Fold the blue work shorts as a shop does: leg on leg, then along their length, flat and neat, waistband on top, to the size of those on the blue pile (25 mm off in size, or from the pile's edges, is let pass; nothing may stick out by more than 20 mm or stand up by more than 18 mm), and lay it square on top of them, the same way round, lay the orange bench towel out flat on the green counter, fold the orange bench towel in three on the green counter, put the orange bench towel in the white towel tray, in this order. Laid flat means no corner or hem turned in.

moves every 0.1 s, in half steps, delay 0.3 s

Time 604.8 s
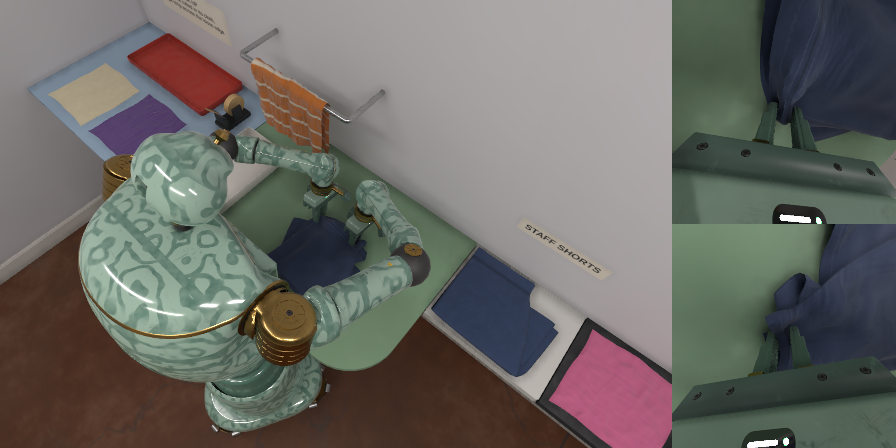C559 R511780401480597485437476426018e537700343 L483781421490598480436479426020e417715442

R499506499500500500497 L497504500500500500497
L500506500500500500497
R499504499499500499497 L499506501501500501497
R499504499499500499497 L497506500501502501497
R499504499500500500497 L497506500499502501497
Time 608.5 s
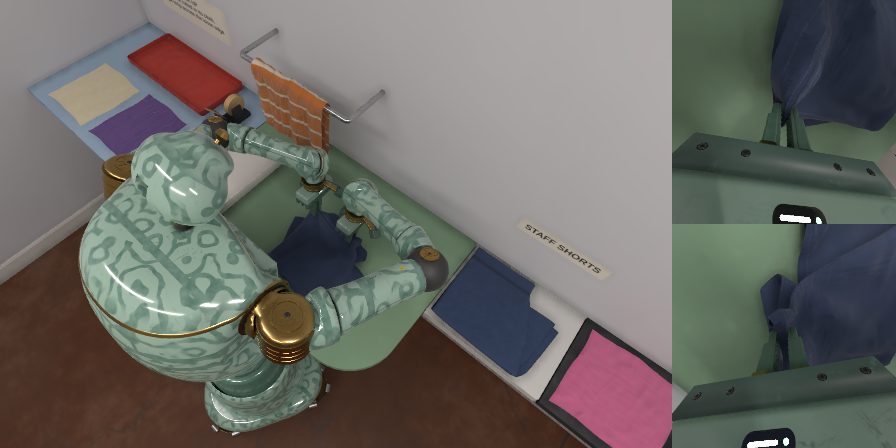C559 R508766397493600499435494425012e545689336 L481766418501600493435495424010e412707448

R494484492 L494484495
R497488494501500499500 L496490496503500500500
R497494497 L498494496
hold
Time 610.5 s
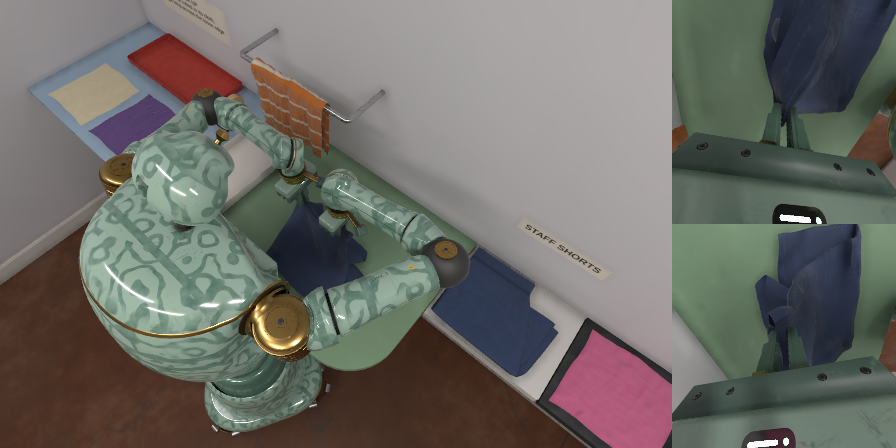C559 R500738388502600509435508425012e548671331 L474738409509600503435508424010e412690454

R494448495503500497500 L496450496
R494448495 L497448494501500499500
R495448493501500499500 L497448494503500497500
R497448494503498497500 L496448496503500497500e500462497
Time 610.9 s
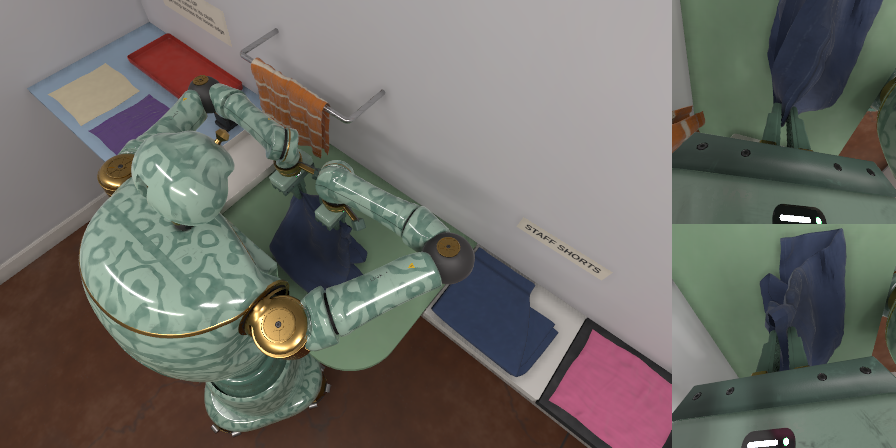C559 R499725387504599512435512425012e547660329 L473725408511599505435511425010e413677455

R496448496 L496446496503500497500e501466496
R496448496503500497500 L497446497503500497500e497460497
R497448497 L497448497503500497500
R497446497504500498500 L500448497
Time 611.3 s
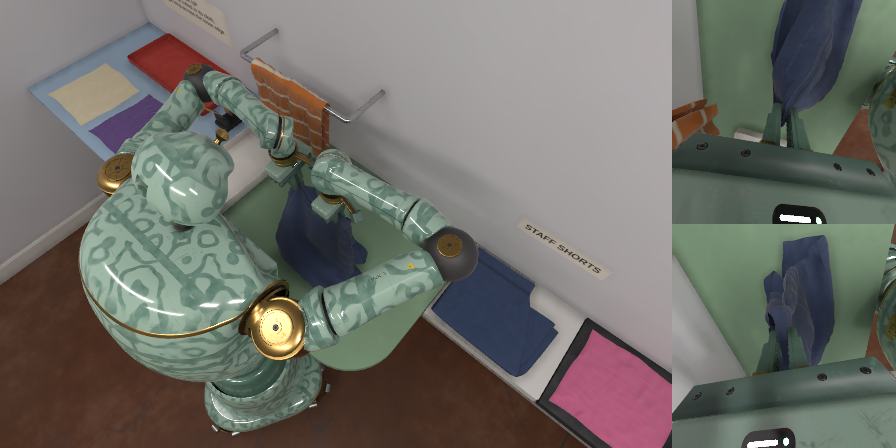C559 R498714386505599513436514425012e546652327 L472714407513599507436514425010e413669454

R499450499 L500452497504500498500
R500458497501500499500 L499458499
R499468499 L497468500501500499500
R499478501501500499500 L497478500
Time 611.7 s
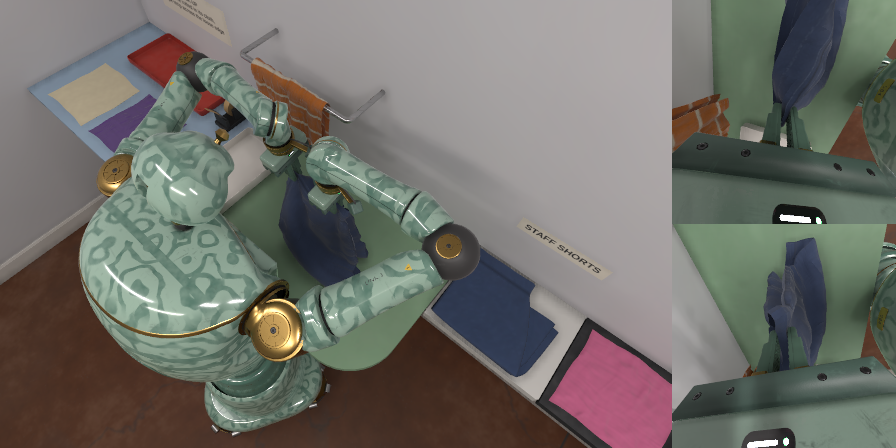C559 R497703385507599516436516425012e544645324 L472703407514599509436516425009e413659453

R500488500 L500488500
hold
hold
hold
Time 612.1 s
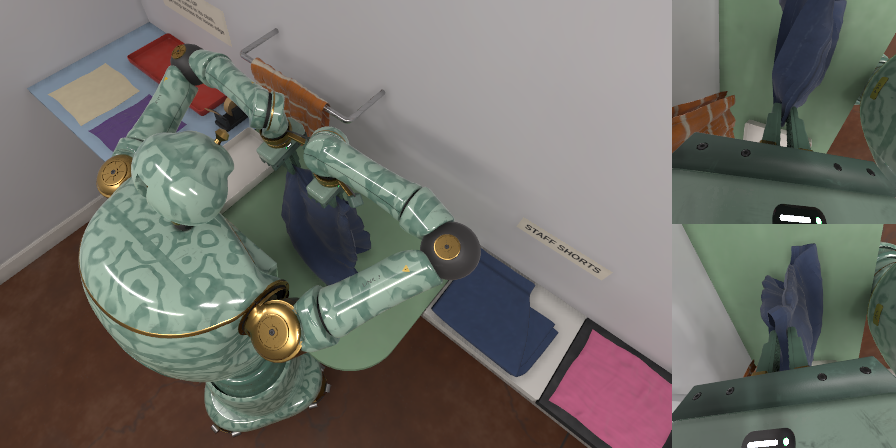C559 R497698385508598516436517425012e543642323 L472698407515598510436517425009e412655452

hold
L499498499
hold
hold
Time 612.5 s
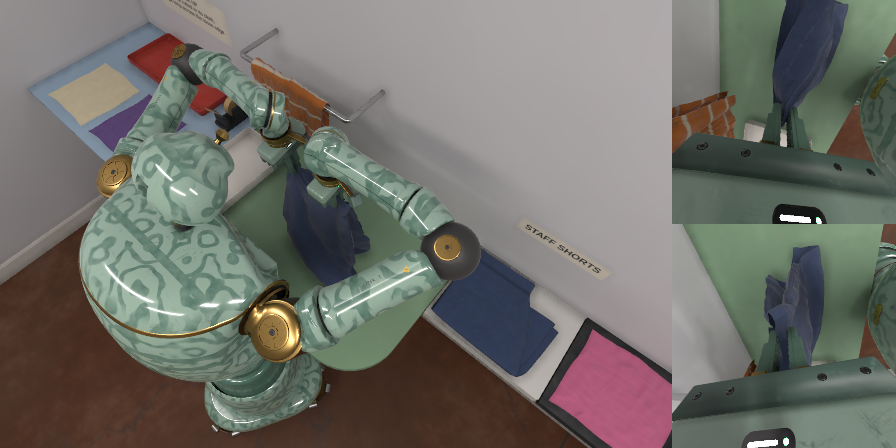C559 R497698385508598516436517425012e543642323 L472698407515598510436517425009e412655452

hold
R499494499 L499494499501500499500
R499482499e496478496 L499482499e488460492
R499466499e491460492 L497466497e480430487
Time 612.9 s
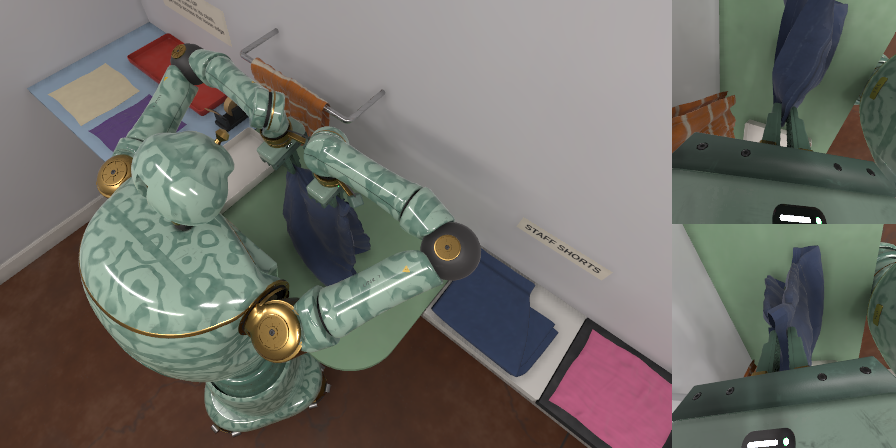C559 R497698385508598516436517425012e543642323 L472698407515598510436517425009e412655452

R497454497501500499500e490452491 L496454496e479422484
R497448497e490450491 L497448497e481426483
R497446500e490448491 L500446500e485428484
R500450500e491450492 L500450500e488436486
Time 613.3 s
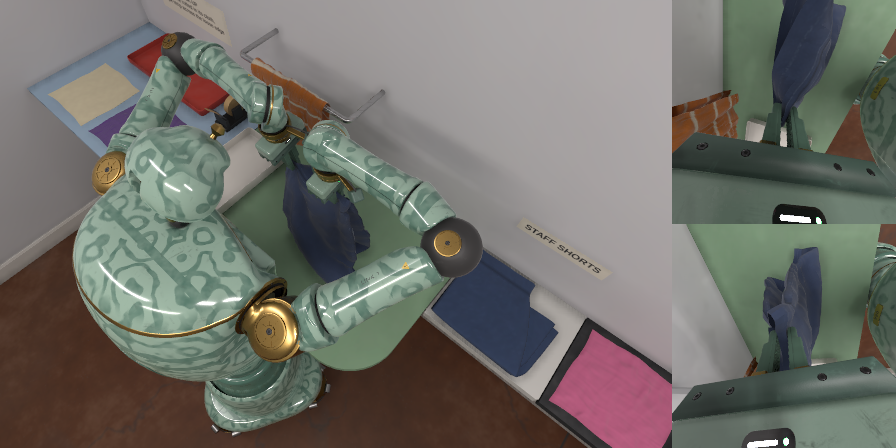C559 R497691385508598516436518425012e541635321 L472691406515598510436518425009e409643450

R499454499e491452492 L499452499e490442488
R499456499e493456493 L499456499e491446489
R500458500e494460495 L500460500e492450490
R500462500e496462496 L500462500e494454492
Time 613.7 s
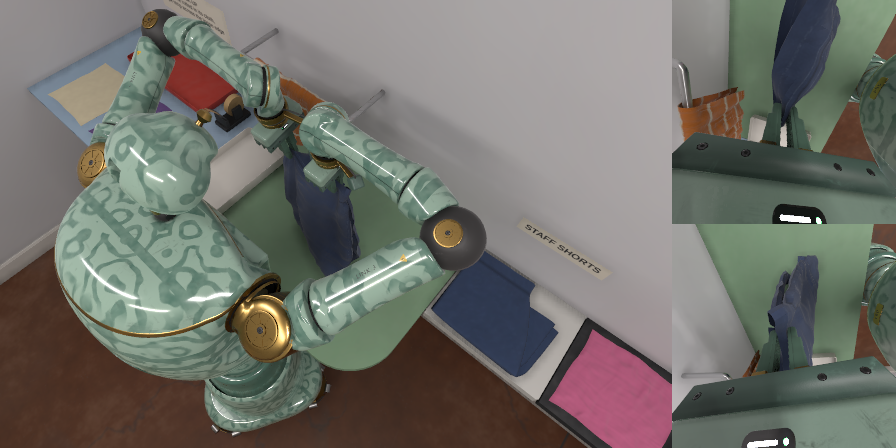C559 R497680385508598516436518425012e539624320 L472680407515598510436518425009e406628446

R500462500e496460496 L500460500e494454492
R500460500e496460496 L499458499e495452490
R499460499e496460496 L500460497500500500500e495450490
R499464499e497462497 L501466499e497454492
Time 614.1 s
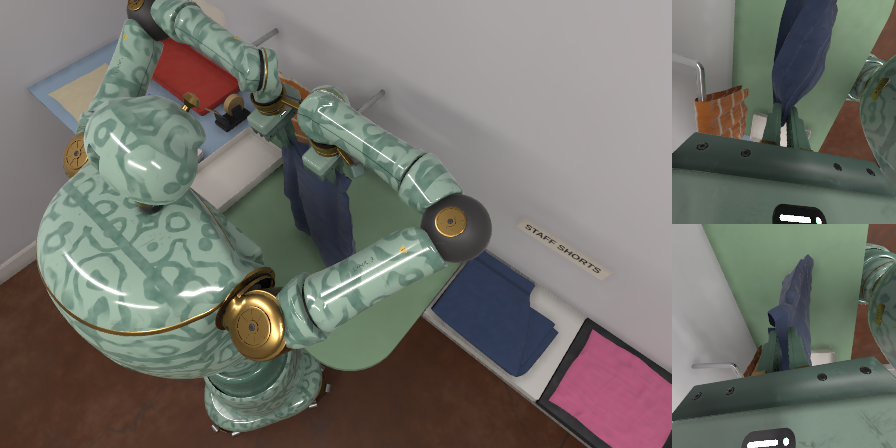C559 R497671385508598516436518425012e538615319 L472671407515598510436518425009e404618444

R500474500e499468499 L500474500e497460494
R500486500e500482500 Le497476497
R500496500
L500498500
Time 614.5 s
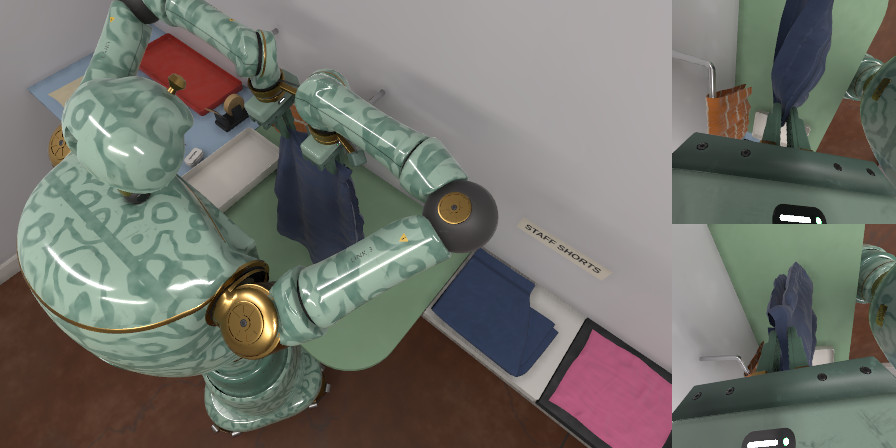C559 R497664385508598516436518425012e537607318 L472664407515598510436518425009e403608443

L500496500500500500500
hold
hold
hold
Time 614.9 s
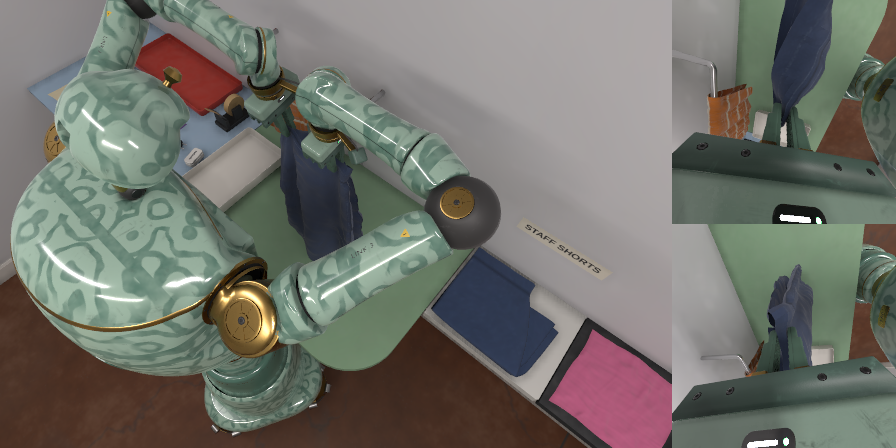C559 R498664385508598516436518425012e537606318 L472664407515598510436518425009e403607443

hold
hold
hold
hold
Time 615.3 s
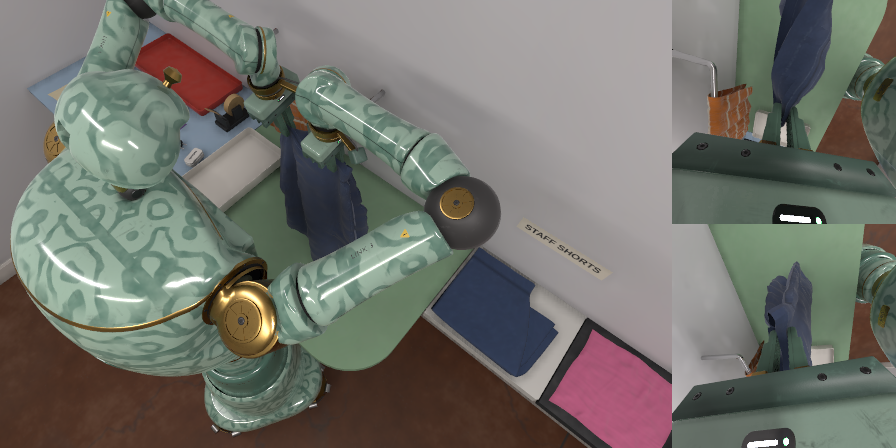C559 R497664385508598516436518425012e537606318 L472664407515598510436518425009e403607443

hold
hold
hold
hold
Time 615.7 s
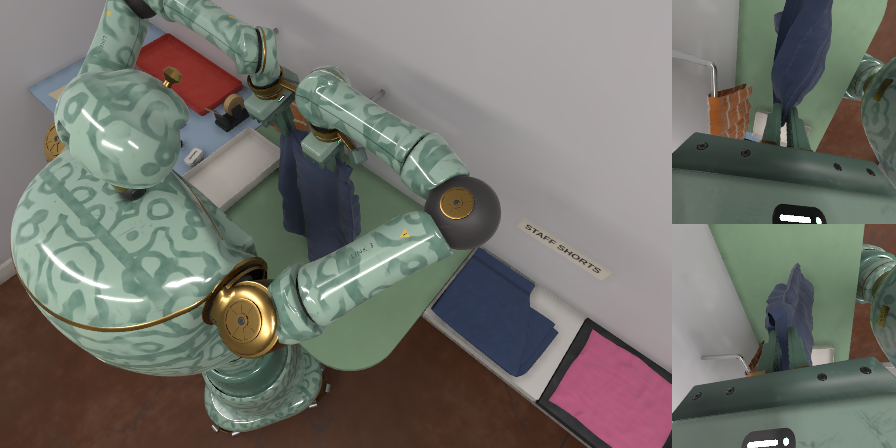C559 R497664385508598517436518425012e537606318 L472664407515598510436518425009e403607443

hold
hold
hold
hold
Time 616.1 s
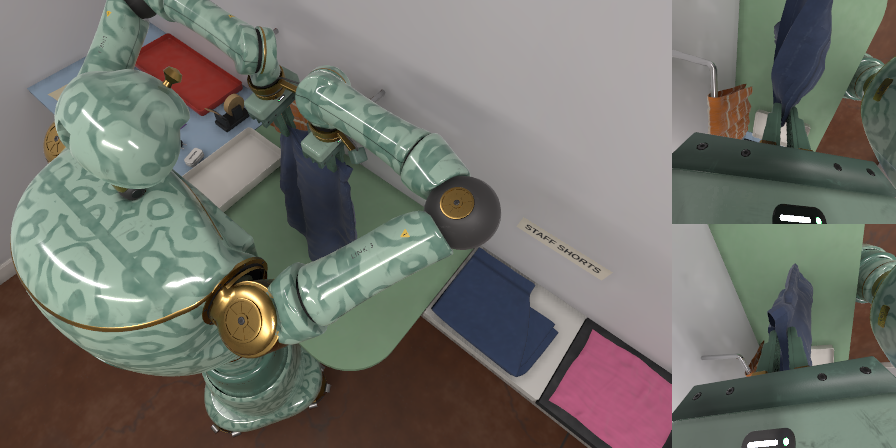C559 R497664385508598517436518425012e537606318 L472664407515598510436518425009e403607443

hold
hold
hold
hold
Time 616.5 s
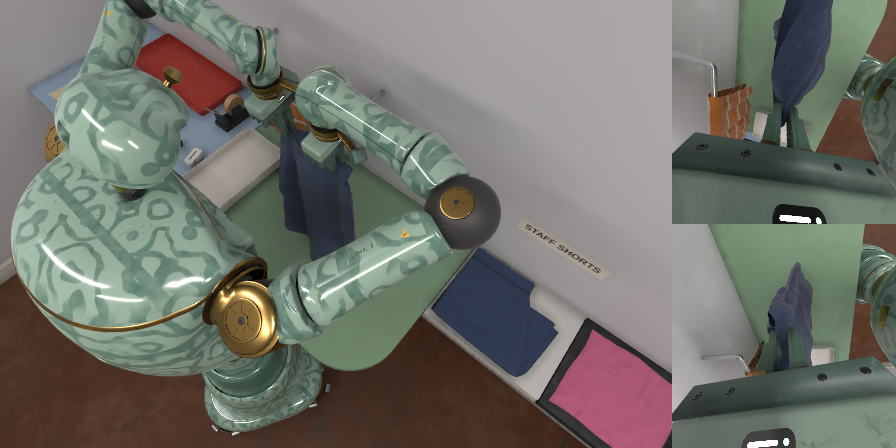C559 R497664385508598517436518425012e537606318 L472664407515598510436518425009e403607443

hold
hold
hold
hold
